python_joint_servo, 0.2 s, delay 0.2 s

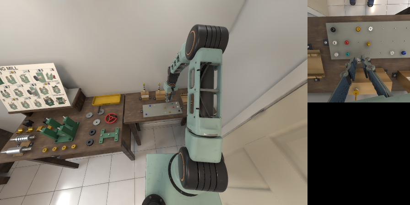R joints 5 47 6 97 -7 36 -15, 554 -1 63, 1 0 -100, -34 94 0, 19. Torso joints 414. Base. Camera -5 134 734, 62 -1 -79, -2 -100 0
arm.servo_j([0.086, 0.813, 0.109, 1.689, -0.126, 0.635, -0.261])
arm.gripper.move(0.019)
torso.move(0.414)
base.move(0.000, 0.000, 0.000)

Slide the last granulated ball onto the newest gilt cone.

arm.servo_j([0.098, 0.717, 0.131, 1.519, -0.103, 0.905, -0.286])
arm.gripper.move(0.015)
